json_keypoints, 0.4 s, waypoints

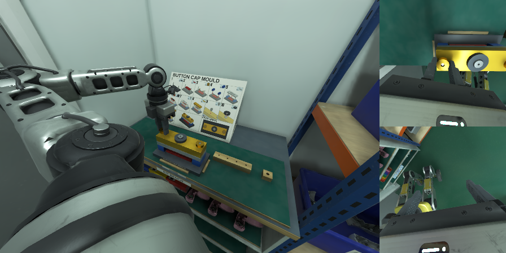R 200 -299 1053, 0 0 -100, 0 -100 0, 110. L 211 479 947, 0 0 -100, 30 -95 0, 29. Base. Head 58 35. Camera 87 75 1252, 43 69 -58, 85 -53 0
{"right": {"points": [199.7, -299.4, 1173.1, 199.8, -234.3, 1053.1, 199.8, -364.3, 1053.0]}, "left": {"points": [211.0, 479.1, 1066.9, 218.6, 456.0, 946.9, 203.7, 502.6, 946.9]}, "base": [0.0, 0.0, 0.000], "head": [1.014, 0.615]}

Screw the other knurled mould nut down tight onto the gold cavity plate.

{"right": {"points": [199.6, -299.8, 1173.4, 199.6, -234.7, 1053.5, 199.6, -364.7, 1053.4]}, "left": {"points": [211.0, 479.7, 1067.4, 205.0, 471.8, 947.4, 217.4, 487.6, 947.4]}, "base": [0.1, -0.1, 0.000], "head": [1.011, 0.615]}
